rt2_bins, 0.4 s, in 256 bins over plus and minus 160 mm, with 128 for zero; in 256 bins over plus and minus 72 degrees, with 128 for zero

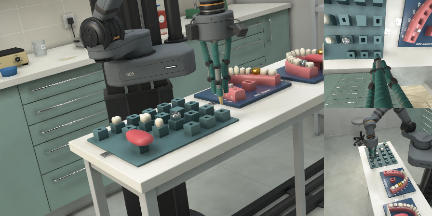R 435 190 60, -1 -1 -100, -95 30 0, 17. Base. Camera 1458 -62 390, -94 9 -32, 14 98 -14

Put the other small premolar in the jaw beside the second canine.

0 120 131 150 128 128 179 231 128 128 128
